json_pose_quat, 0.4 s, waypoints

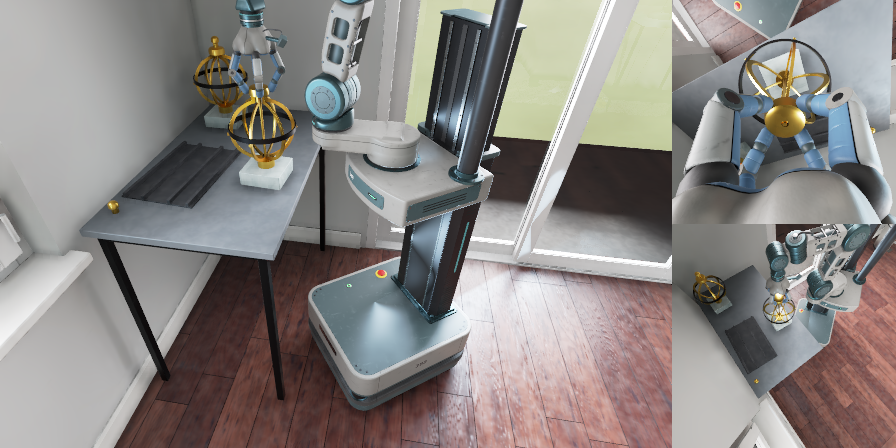R 328 -289 1054, 0 -1 -100, 96 -26 0, 49, tips 0 -33 157, 35 0 157, 0 35 157, -33 0 157. Base. Camera 653 804 1457, -37 -69 -62, -89 46 2
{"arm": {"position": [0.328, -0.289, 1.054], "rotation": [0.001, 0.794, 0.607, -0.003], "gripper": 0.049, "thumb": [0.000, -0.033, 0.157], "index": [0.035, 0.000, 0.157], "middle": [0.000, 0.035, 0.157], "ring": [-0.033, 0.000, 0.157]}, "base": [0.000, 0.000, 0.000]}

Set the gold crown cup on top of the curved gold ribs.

{"arm": {"position": [0.327, -0.289, 1.047], "gripper": 0.034, "thumb": [0.000, -0.007, 0.146], "index": [-0.006, 0.002, 0.135], "middle": [0.003, -0.007, 0.133], "ring": [0.006, 0.002, 0.135]}}
